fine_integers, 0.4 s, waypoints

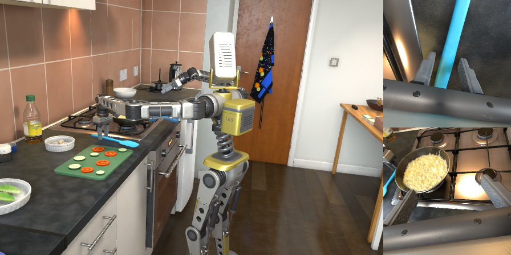R 488 -33 229, 65 55 -53, 64 -77 0, 110. L 537 400 9, 0 0 -100, -19 98 0, 40. Base. Camera -875 1533 618, 56 -78 -29, -80 -60 6
48777,-3319,22943,-23391,-8518,-12961,11000,53750,39974,907,-2984,31262,-14,4004,0,0,0

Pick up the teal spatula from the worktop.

48780,-3310,22934,-23391,-8520,-12962,11000,53751,39974,807,-2989,31269,-16,4,0,-3,-5
